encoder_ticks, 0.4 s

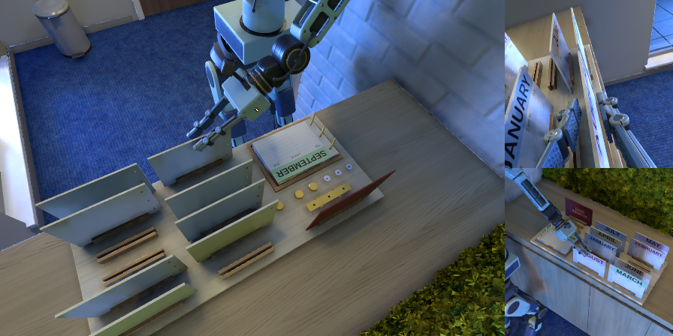R joints -31 45 -61 135 -85 16 158, 341 -359 163, -1 -84 -55, -100 1 0, 26. Torso joints 389. Base. Camera 723 -443 687, -41 26 -87, 49 87 3
1694,2562,1355,3582,1084,2232,3845,26,389,0,0,2048

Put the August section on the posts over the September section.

1702,2591,1351,3580,1034,2207,3907,26,389,0,0,2048
